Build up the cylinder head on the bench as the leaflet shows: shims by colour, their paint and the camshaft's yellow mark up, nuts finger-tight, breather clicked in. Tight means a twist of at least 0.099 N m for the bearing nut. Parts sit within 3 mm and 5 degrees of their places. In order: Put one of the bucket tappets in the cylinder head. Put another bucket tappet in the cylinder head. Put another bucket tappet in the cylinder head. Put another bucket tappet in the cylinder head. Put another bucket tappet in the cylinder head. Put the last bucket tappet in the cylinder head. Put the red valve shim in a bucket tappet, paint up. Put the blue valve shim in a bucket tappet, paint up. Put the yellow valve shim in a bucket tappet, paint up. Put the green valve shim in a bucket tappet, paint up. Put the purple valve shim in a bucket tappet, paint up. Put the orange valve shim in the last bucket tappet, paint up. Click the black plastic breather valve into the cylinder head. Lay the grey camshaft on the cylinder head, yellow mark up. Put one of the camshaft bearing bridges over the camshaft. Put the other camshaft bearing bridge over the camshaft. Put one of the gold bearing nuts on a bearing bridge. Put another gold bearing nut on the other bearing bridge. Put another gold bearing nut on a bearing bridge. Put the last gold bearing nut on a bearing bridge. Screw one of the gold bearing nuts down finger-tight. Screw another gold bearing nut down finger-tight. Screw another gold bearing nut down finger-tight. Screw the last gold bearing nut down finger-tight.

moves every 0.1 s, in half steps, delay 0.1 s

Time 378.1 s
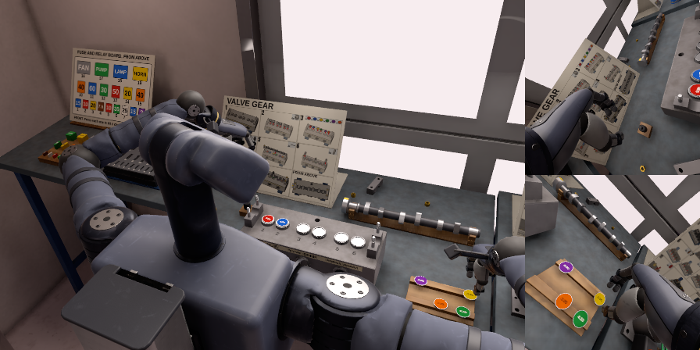C535 R607699418499600500526500597033t515523625i524571626m507571625r490540566l479539560e593635317 L471666513499600500409500457040t514481624i524425625m506426625r490460566l479461560e377637475

hold
R499514502498500499500
R498528503
R498540503
R499542502
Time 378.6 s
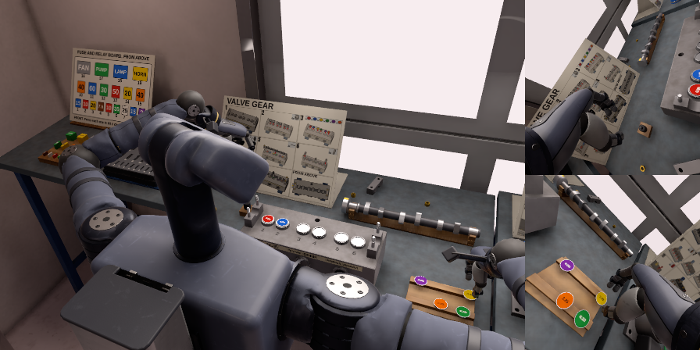C535 R606702418500600500525500597033t515523625i524571626m507571625r490540566l479539560e594635318 L471666513499600500409500457040t514481624i524425625m506426625r490460566l479461560e377637475

R499536502501500498500
R499524502t500505500i500494500m500496500
R500514500t500506500i500493500m500495500
R500506500i500493500m500495500
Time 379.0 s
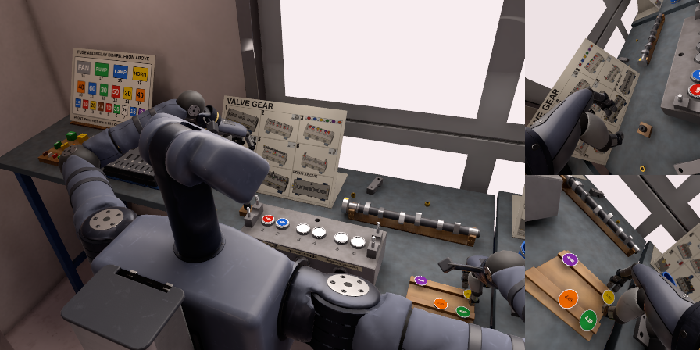C535 R606710419500600500525500597031t515524625i524570626m507570625r490540566l479539560e595636320 L471666513499600500409500457040t514481624i524425625m506426625r490460566l479461560e377637475

Rt500501499i500497499m500499499
Rt501506499i499496499m500498499r500500499l500500499
Rt501510497i499495498m500496498r500500497l501500497
hold
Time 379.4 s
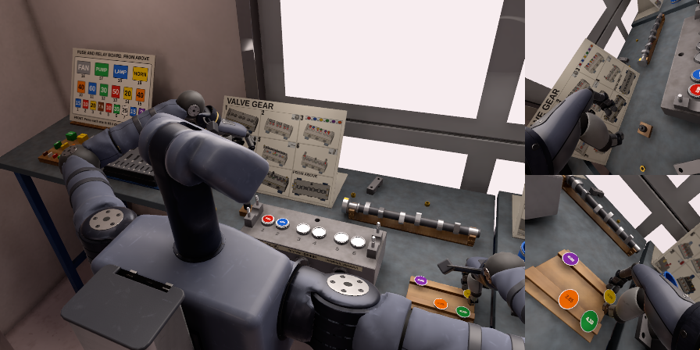C535 R606711419500600500526500597025t515527624i524567626m507567625r490540566l479539559e595637320 L471666513499600500409500457040t514481624i524425625m506426625r490460566l479461560e377637475

Rr500500497l501500497
Rt500507499i499494499r500500497l500500497
hold
Rr500500497l500500498
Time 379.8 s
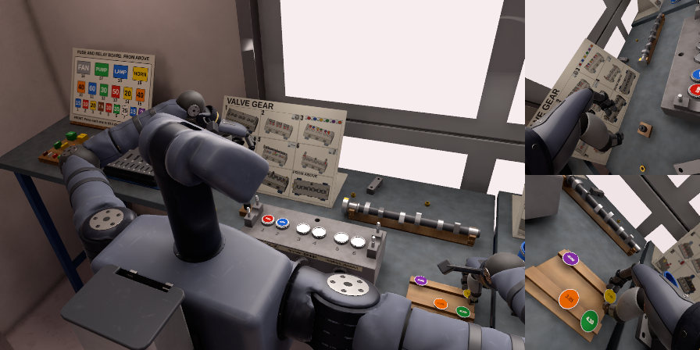C535 R606711419500600500526500597024t515528624i524567626m507567625r491540561l479539555e595637320 L471666513499600500410500457040t514481624i524425625m506426625r490460566l479461560e377637475

R501496498t500508498r500500497l500501498
R498478499
R494454501r499501498l500501498
R481428508
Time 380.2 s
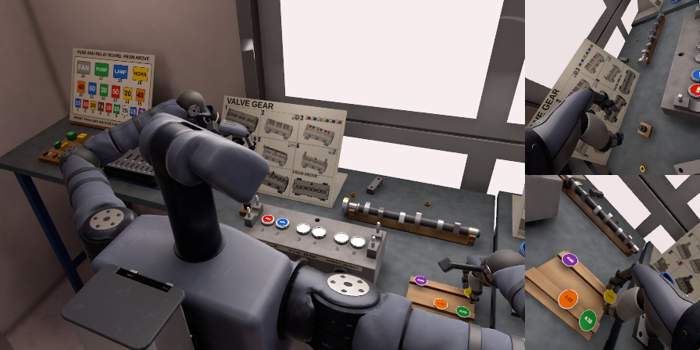C535 R606708419500600500526500597024t515528624i524566626m507567625r491540558l479540553e594636319 L471666513499600500409499457040t514481624i524425625m506426625r490460566l479461560e377637475

R465412516t501505499i500496499m500498500r500501499l500501499
R448412525r500502500
R433422531499502502500t501507499m500497500
R425432535t501508498i499496499m499496499
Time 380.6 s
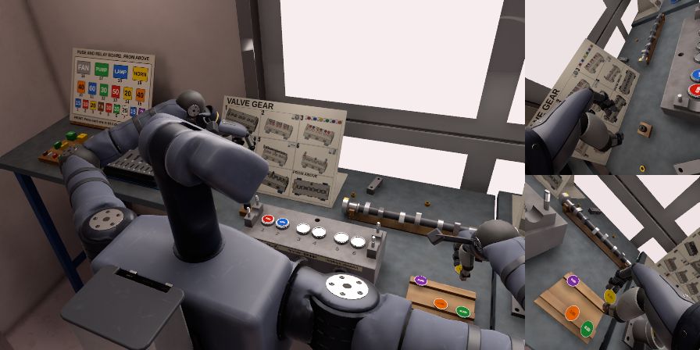C535 R597690423501600500526500597024t515527624i524566626m507567625r490542557l478541552e594635318 L471666513499600500409500457040t514481624i524425625m506426625r490460566l479461560e377637476

R419438539t501509498i499495499r500501499
R414446540
R411454540500502500500e526500578 Le499500502
R409460543e526494591
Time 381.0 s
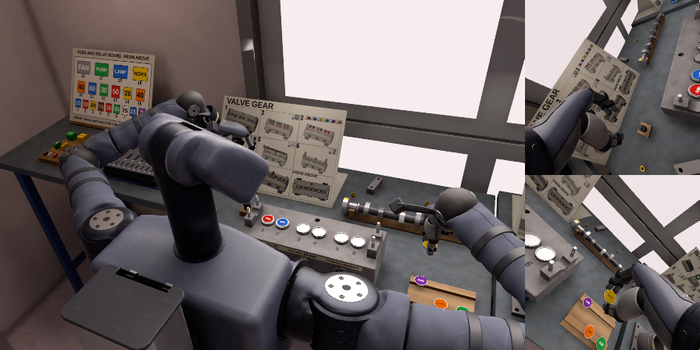C535 R579677431500600500527500596024t515528624i524566626m506567625r490543557l478541552e598637329 L471666513499600500410499457040t514481624i524425625m506426625r490460566l479461560e377637476

R406464543e521492604
R404470542e513492614 Le499502502
R404472542e504488619
R403478544500502500500e494488629
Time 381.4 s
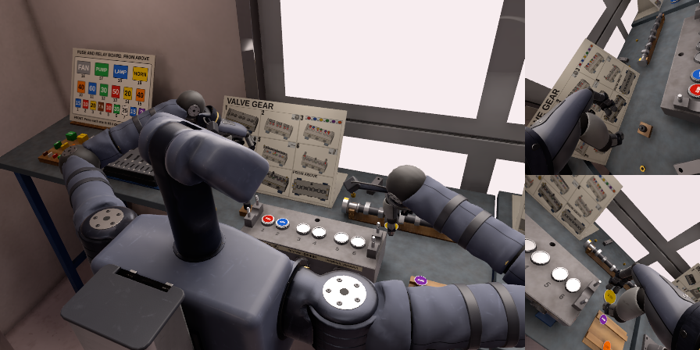C535 R559670440500600500528500596024t515528624i524566626m506567625r490543557l478541552e602636351 L471666513499600500409499457040t514481624i524425625m506426625r490460566l479461560e377637476

R402484545e481482632
R402490545
R402496545
R402506545
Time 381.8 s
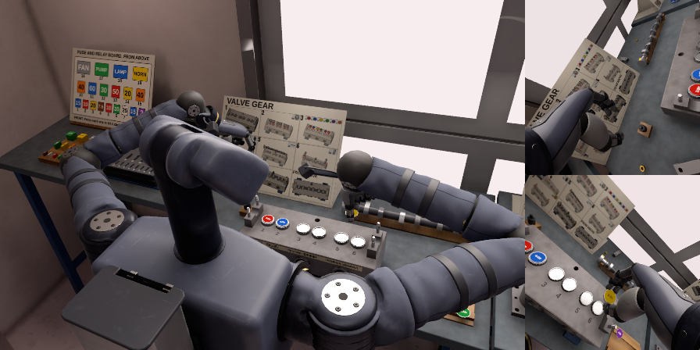C535 R538667450501600500529500596024t515528624i524566626m506567625r490543557l478541552e599632379 L471666513499600500410499457040t514481624i524425625m506426625r490460566l479461560e377638476

R404518542500502500500t501507498
R411538537t501505499i499496499m501498499
R423554534r500499501l500500501
R449560524t501506499e462524549
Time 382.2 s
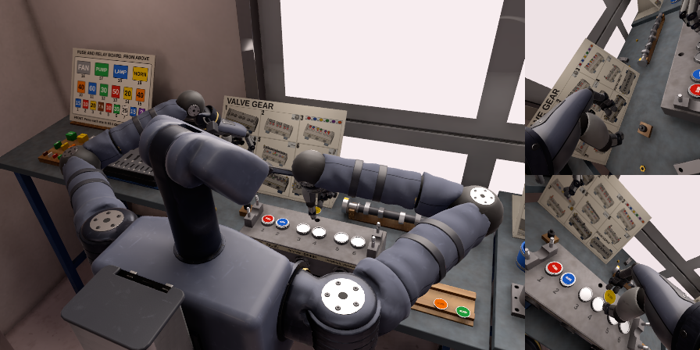C535 R517673458501600499529500596024t515527624i524566626m506567625r490543557l478541552e587632403 L471666514499600500410500457040t514481624i524425625m506426625r490460566l479461560e377637476

R474556510t501507499m500497499
R492534501t501508498
Rt501507498r500501499
R500500500t501506499m500498499
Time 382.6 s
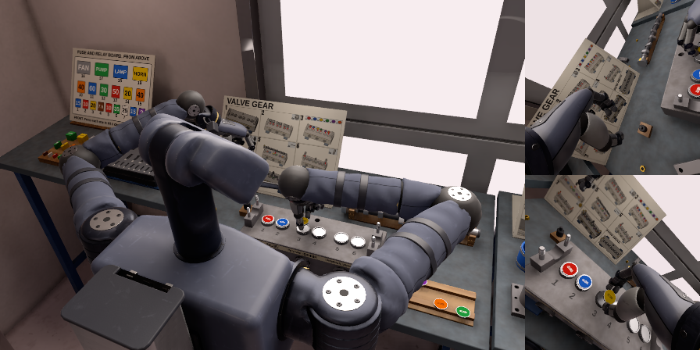C535 R512682461501600500529500596024t515527624i524566626m507567625r490542558l478541552e581638410 L471666513499600500409500457040t514481624i524425625m506426625r490460566l479461560e377637476

R500500500r499500500
hold
R503506500
R503514500
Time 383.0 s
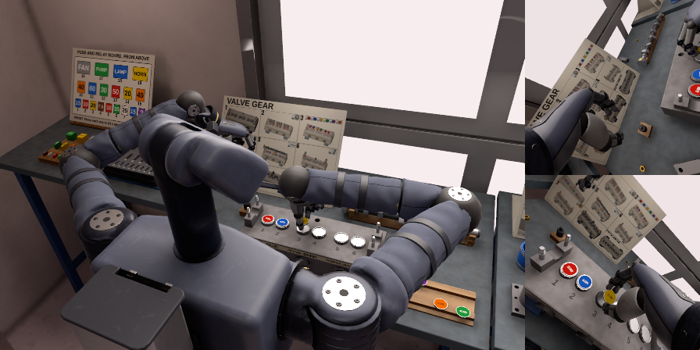C535 R512682461501600500529500596024t515527625i524566626m507567625r489542558l478541553e581638410 L471666513499600500409500457040t514481624i524425625m506426625r490460566l479461560e377637476

R500516500
R500514500502502501500
R500510500
R500506500500500500500t500505499i499497499
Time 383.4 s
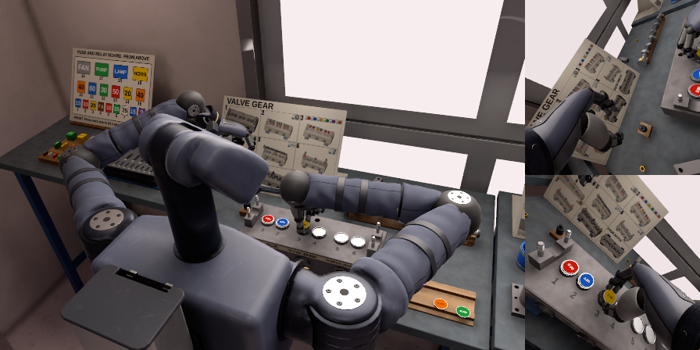C535 R512685461500600500530500595024t515527625i524566626m507567625r489542558l478541553e581640410 L471666514499600500409500457040t514481624i524425625m506426625r490460566l479461560e377637476

Rt500502500i500499500m500499500
R500502500t500499500i500501500m500501500
Rt500498500i500502500m500502500
Rt500497500i500504500m500504500
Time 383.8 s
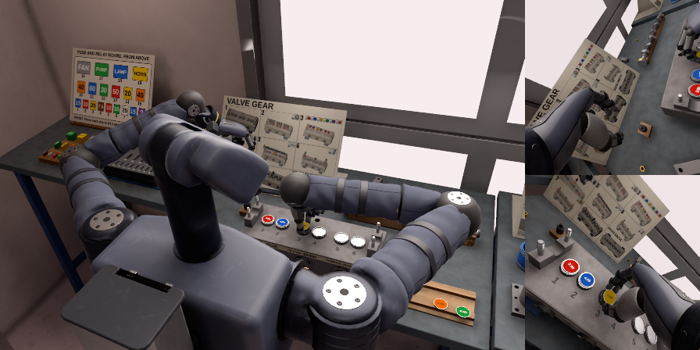C535 R512686461500600500530500595027t515526625i524567626m507568625r489542558l478541553e581640410 L471666513499600500409500457040t514481624i524425625m506426625r490460566l479461560e377637476

Rt500496500i500504500m500505500
Ri500505500m500502500r500500501l500500501
Ri500502500r500498503l501499503
Rr501498504l500499503
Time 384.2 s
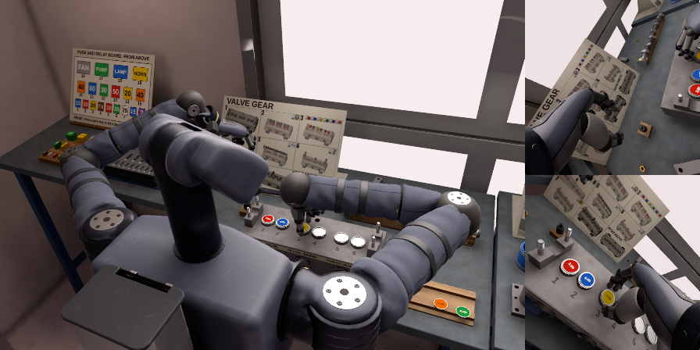C535 R512686461500600500530500595035t514522625i524572626m507572625r489542558l478541553e581640410 L471666513499600500409500457040t514481624i524425625m506426625r490460566l479461560e377637476

R501496498t501501499i500499499r501498504l500500503
R505474496r500499503l500500502
R515450491t500501500i500499500r500500502
R541444473r500500502l501499503
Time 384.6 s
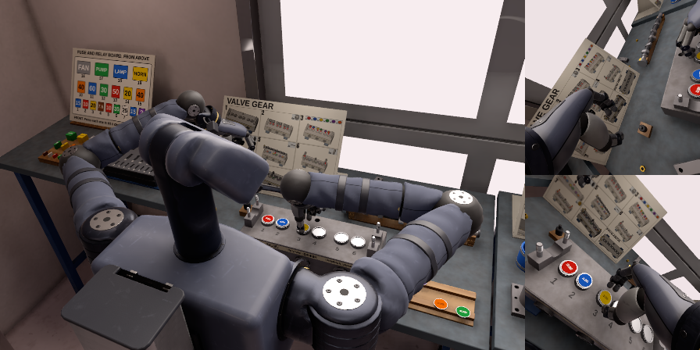C535 R513682461500600500530500595033t515523624i524571625m507571625r490540563l478541557e582639410 L471666514499600500409500457040t514481624i524425625m506426625r490460566l479461560e377637476

R566450457r500500502l501499503e557470426
R584462446499498502500
R590474443r500501501
R590486443
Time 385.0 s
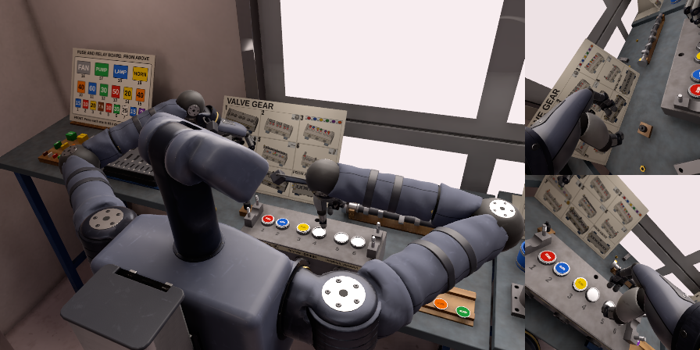C535 R528673451500600500529500596033t515523625i524571626m507571625r490540565l479539560e592634395 L471666513500600500409500458040t514481624i524425625m506426625r490460566l479461560e377637476

R590492443500498500500
R592498442
R592502442
R591506441
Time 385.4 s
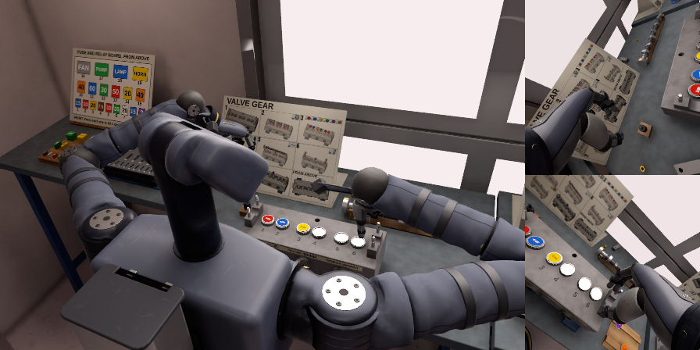C535 R548671439499600500528500596033t515523625i524571626m507571625r490540566l479539560e602635366 L471666513500600500409500457040t514481624i524425625m506426625r490460566l479461560e377637475

R591510441498498499500
R590516443
R590520443
R590526443500500500500
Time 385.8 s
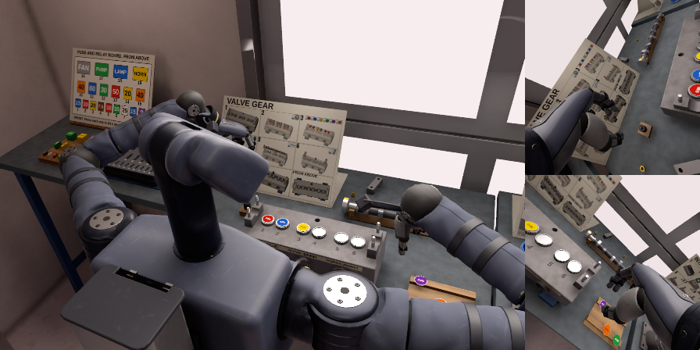C535 R568674426500600500527500596033t515523625i524571626m507571625r490540566l479539560e600636335 L471666513500600500409500457040t514481624i524425625m506426625r490460566l479461560e377637475

R588532444
R586540448500498500500e461498417
R581548451
R573562455
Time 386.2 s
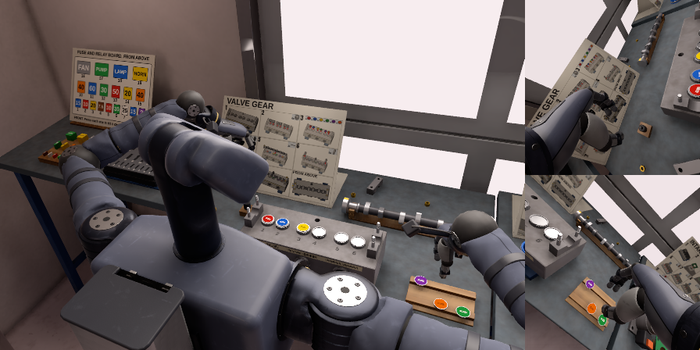C535 R587682415500600500526500596033t515523625i524571626m507571625r490540566l479539560e591635313 L471666513499600500409500457040t514481624i524425625m506426625r490460566l479461560e377637476

R561574461
R540570475
R520558487
R506534495
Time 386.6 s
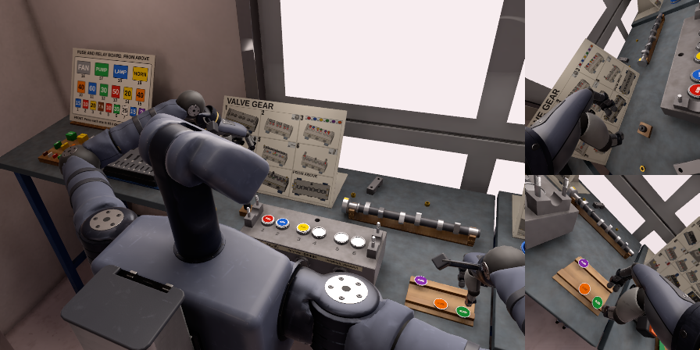C535 R598697408499600500526500596033t515523625i524571626m507571625r490540566l479539560e586633306 L471666513499600500409500457040t514481624i524425625m506426625r490460566l479461560e377637476

R501512498
hold
hold
R499512502500498500500
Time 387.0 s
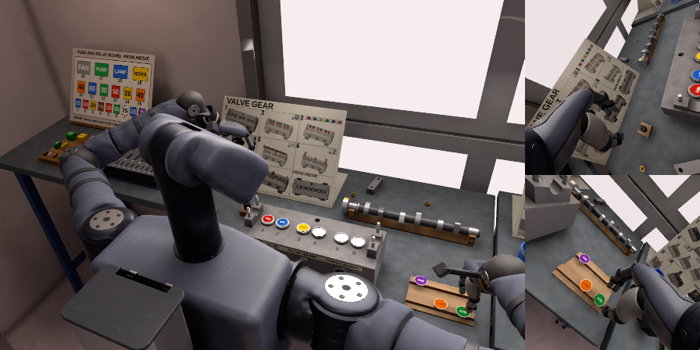C535 R598700407500600500526500596033t515523625i524571626m507571625r490540566l479539560e586633306 L471666513499600500409500457040t514481624i524425625m506426625r490460566l479461560e377637476

R499528502
R497538500
R498542499501500498500
R498534499
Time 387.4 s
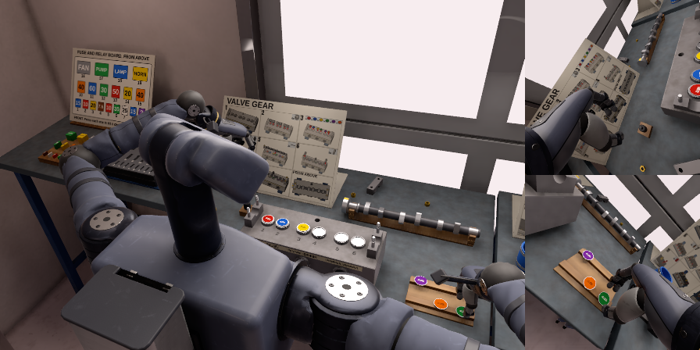C535 R598706408500600500525500597033t515523625i524571626m507571625r490540566l479539560e587633308 L471666513499600500409500457040t514481624i524425625m506426625r490460566l479461560e377637476

R498524499t500505500i500495500m500496500
R500514500t500506500i500494500
R500506500t500506500i500494500m500495500
R500502500t500501500i500498500m500495501
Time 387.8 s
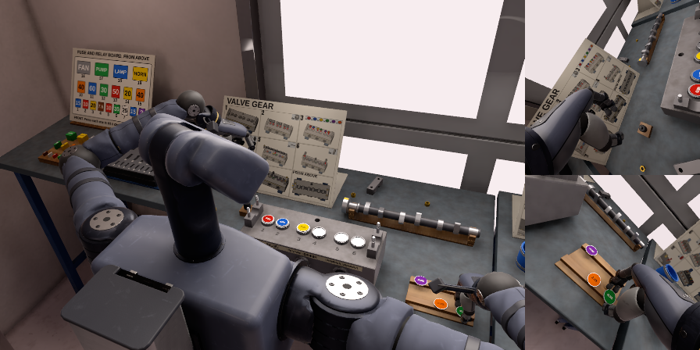C535 R598711408500600500525499597026t515526625i524567626m507568625r490540566l479539560e588634309 L471666513499600500409500457040t514481624i524425625m506426625r490460566l479461560e377637476

Rt500502499i500498499m499500500
Rt501507498i499496499m500499499r500500499l500500499
Rt501511497i499495499m500498498r500500497l500500497
Rm500497499l501500497
Rt501509498i499494498r500500497
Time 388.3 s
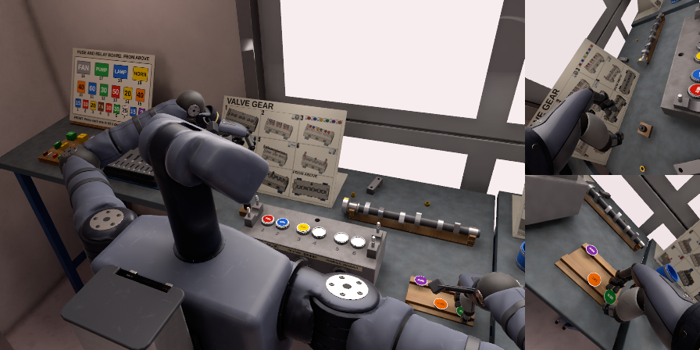C535 R598711407500600500525500597024t515527624i524566626m506567625r490540565l479540559e588634309 L471666513499600500409500457040t514481624i524425625m506426625r490460566l479461560e377637476

Rm500496498r500500497l501501498
Rl500500498
R500496500r500500497l500500498
R499478502m500497499l500500498
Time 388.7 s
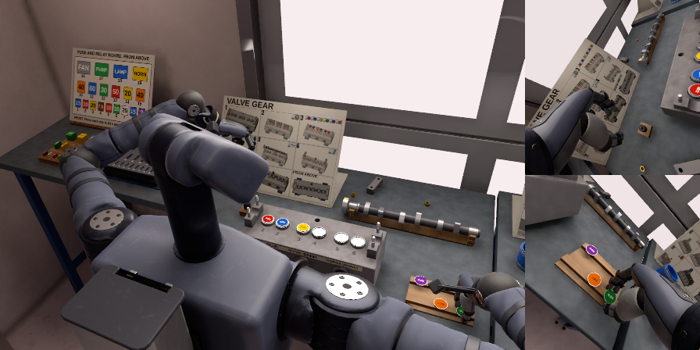C535 R598711408500600500525500597023t515527624i524565625m506566625r490540561l479540555e588634309 L471666513499600500409500457040t514481624i524425625m506426625r490460566l479461560e377637476

R494454505i499495499r500501497l500501498
R475432516
R456420527l500501498
R441420538r499501498
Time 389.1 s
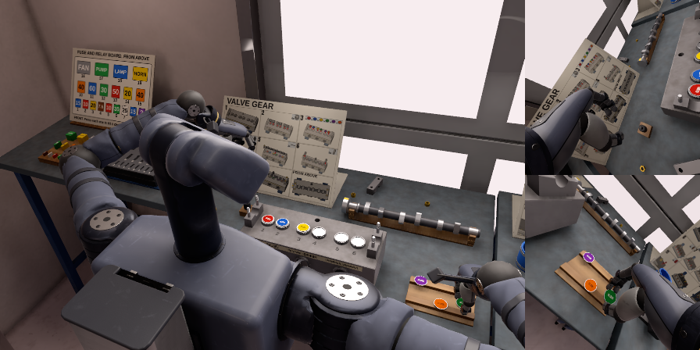C535 R596702409500600501525499597024t515527624i524566625m506567625r491541558l479541553e588633308 L471666513499600500409499457040t514481624i524425625m506426625r490460566l479461560e377637476

R433426544499502502500
R429434549
R427438549r500502499l500501499
R422442551
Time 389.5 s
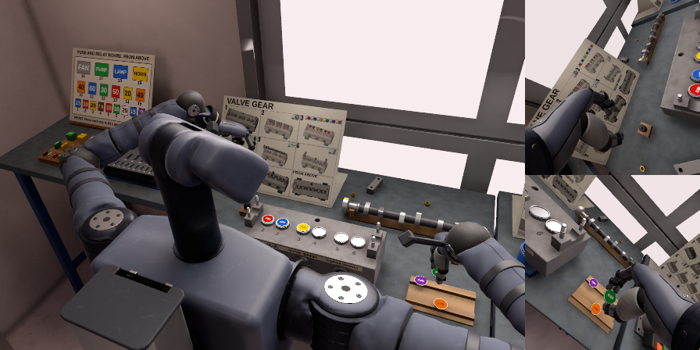C535 R582686418500600500526500596024t515527624i524566626m506567625r490542556l478541552e592635315 L471666513499600500410500457040t514481624i524425625m506426625r490460566l479461560e377637476

R420446552500502500500
R418452553e535494618 Le499500502
R417456555e528484628 Le499500502
R414460555e516480633
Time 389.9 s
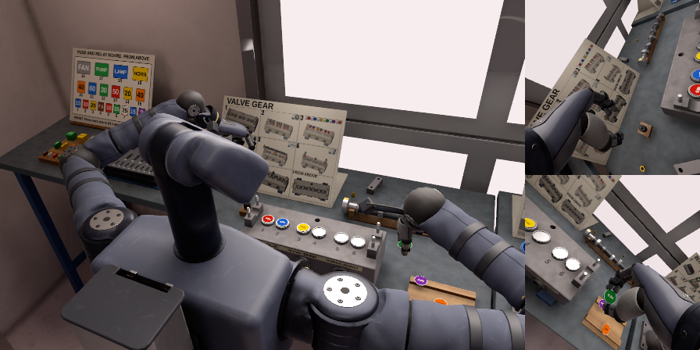C535 R564674429500600500527500596024t515527624i524566626m506567625r490543555l478542551e600636337 L471666513499600500410500457040t514481624i524425625m506426625r490460566l479461560e377637476

R412466556e502478641
R412472558500502500500
R409482559
R409496559
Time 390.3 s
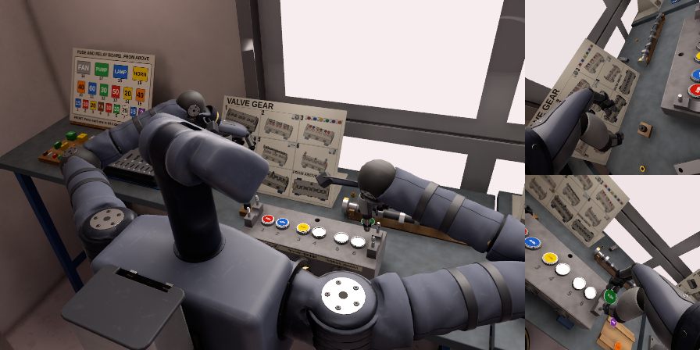C535 R546666441500600500528500596024t515527624i524566626m506567625r490543555l478542551e601631367 L471666513499600500409500457040t514481624i524425625m506426625r490460566l479461560e377637476

R412514556e454488621
R424542550500502500500
R439564539
R463570522
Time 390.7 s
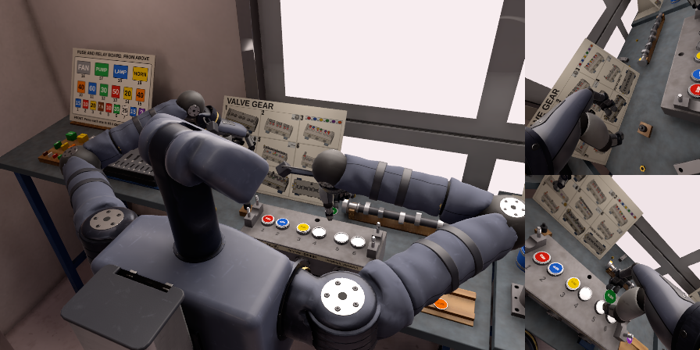C535 R527669453501600500529500596024t515527624i524566626m506567625r490543555l478542551e592630394 L471666514499600500409499457040t514481624i524425625m506426625r490460566l479461560e377638476

R485562509
R496536502
hold
hold
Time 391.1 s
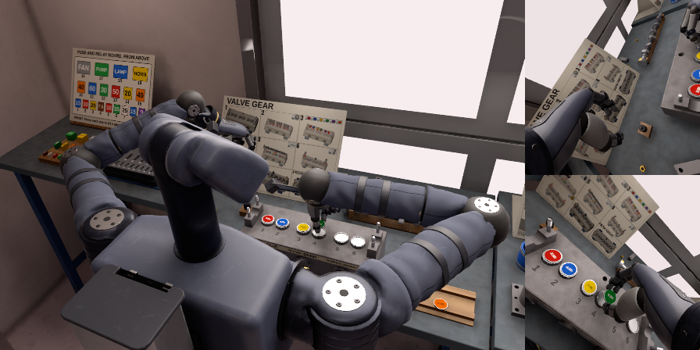C535 R522682457500600500529500596024t515527624i524566626m506567625r490543555l478542551e589637400 L471666513499600500409499457040t514481624i524425625m506426625r490460566l479461560e377638476

hold
R503508500
R503514500
R501516498
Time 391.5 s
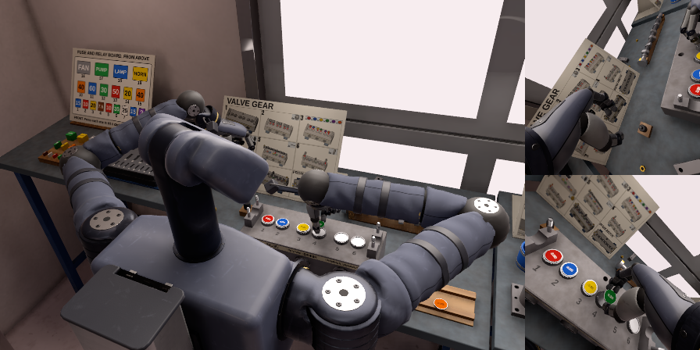C535 R522682457500600500529500596024t515527624i524566626m506567625r490543555l478542551e589637400 L471666513500600500409500457040t514481624i524425625m506426625r490460566l479461560e377638476

R498514499
R500510500
R500506500t500507499i499496499m500498500
Rt500502500i500499500m500499500
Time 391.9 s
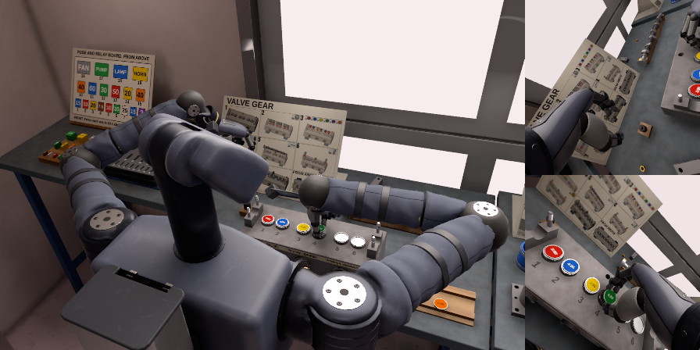C535 R522686456500600500529500596024t515527624i524566626m506567625r490543555l478542551e589639400 L471666513499600500409500457040t514481624i524425625m506426625r490460566l479461560e377638476

R500502500t500499500i500501500m500501500
Rt500498500i500502500m500502500
Rt500497500i500504500m500504500
Rt500497500
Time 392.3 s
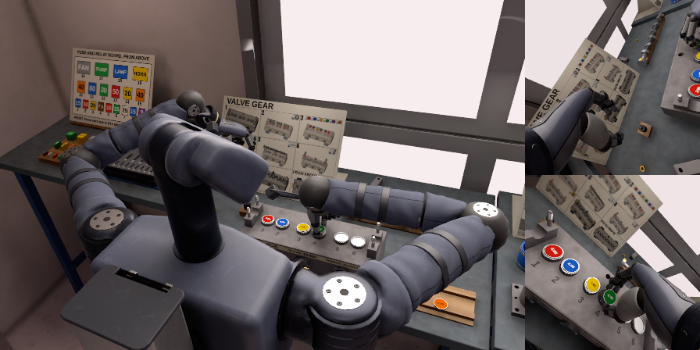C535 R522686457500600500529500596027t514525625i524567626m506567624r490543555l478542551e589639400 L471666513499600500409500457040t514481624i524425625m506426625r490460566l479461560e377638476

Ri500504500r500499501l500499501
Ri500502500r500499502l501498504
Rr500498506l500499503
R500496500t501500500i500499500r500499504l501498505
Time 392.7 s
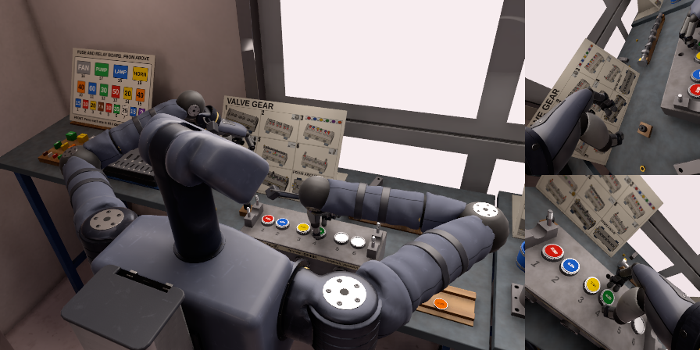C535 R522686457500600500529500596033t514523625i524571626m506571625r490542557l478541552e589639400 L471666513499600500409500457040t514481624i524425625m506426625r490460566l479461560e377638476

R504474498r500499507l500500503
R509450495m500500501r500499505l500500503
R532436484r500499503l500500502e525460461
R561434474r500500502
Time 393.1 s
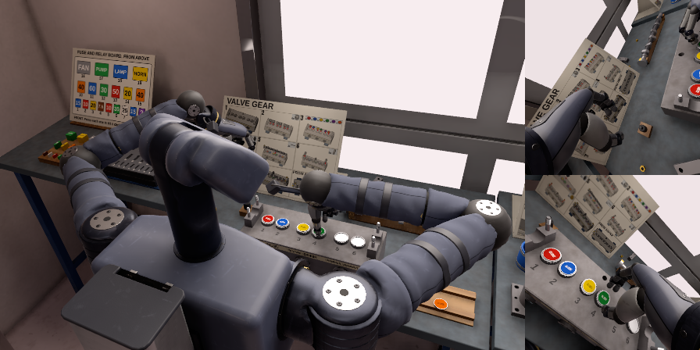C535 R523681456500600500529500596033t515523625i524571626m506571625r490541564l478540557e590637399 L471666514499600500409500457040t514481624i524425625m506426625r490460566l479461560e377638476

R580448466
R588464462500498500500l501500501
R593478461
R595490459500498500500
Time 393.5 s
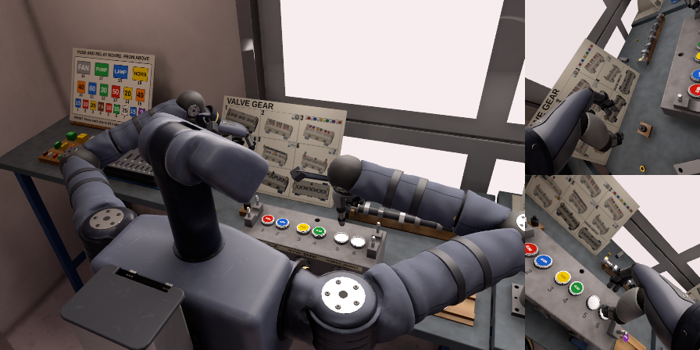C535 R539669449500600500529500596033t515523625i524570626m507571626r490540566l478540558e598632380 L471666513499600500409500458040t514481624i524425625m506426625r490460566l479461560e377637476

R595504459l500499501
R595514459
R591528461500498500500
R587540463
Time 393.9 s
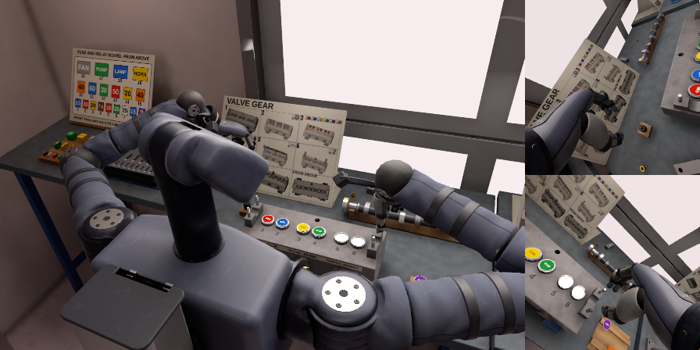C535 R559670441500600500528500596033t515523625i524570626m507571626r490541566l479539560e602635354 L471666513500600500409500457040t514481624i524425625m506426625r490460566l479461560e377637476

R578556467
R568570471
R553584478500498500500
R538590484
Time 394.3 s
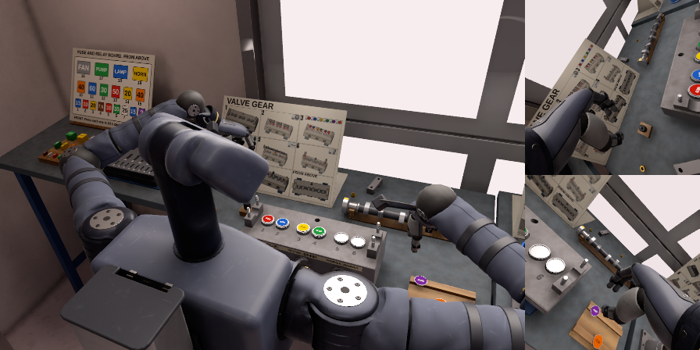C535 R576681434500600500527500596033t515523625i524570626m507571626r490541566l479539560e600637335 L471666513500600500409500457040t514481624i524425625m506426625r490460566l479461560e377637476

R522580492
R508560496
R501532498
R498510499
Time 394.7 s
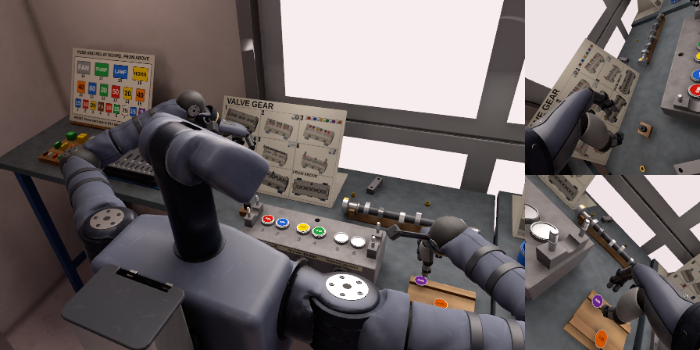C535 R582698431500600500526500597033t515523625i524570626m507571626r490541566l479539560e599639331 L471666513499600500410500457040t514481624i524425625m506426625r490460566l479461560e377637476

hold
hold
R500514500
R500528500
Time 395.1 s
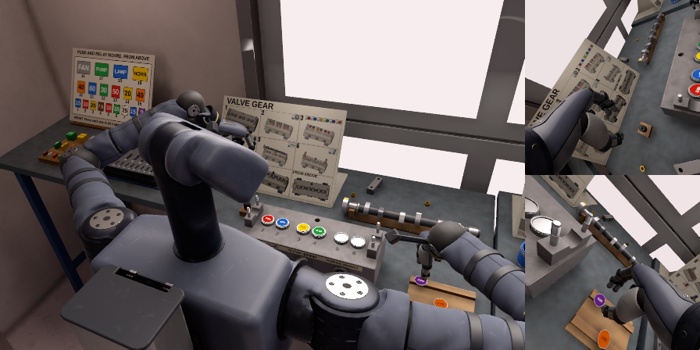C535 R582699431500600500526500597033t515523625i524570626m507571626r490541566l479539560e599640331 L471666513499600500409500457040t514481624i524425625m506426625r490460566l479461560e377637476

R499540502
R497542500498500499500
R498534499
R500524500t500505500i500495500m500495500
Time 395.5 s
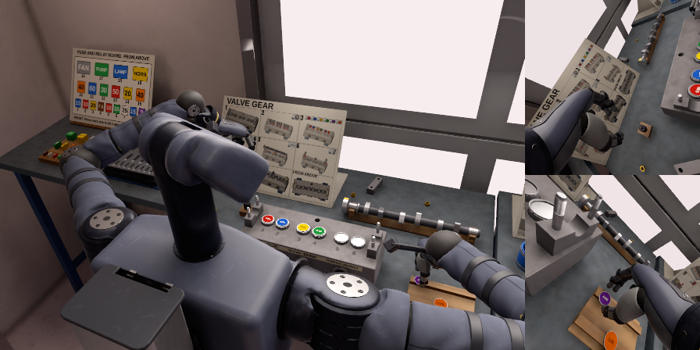C535 R581707431500600500526500597033t515523625i524570626m507571626r490541566l479539560e599641332 L471666513499600500409500457040t514481624i524425625m506426625r490460566l479461560e377637476

R500514500t500506500i500494500m500494500
R500506500i500494500m500494500
Rt500501500i500498500m500499500
Rt500506499i499497499m500498499r500500499l500500499
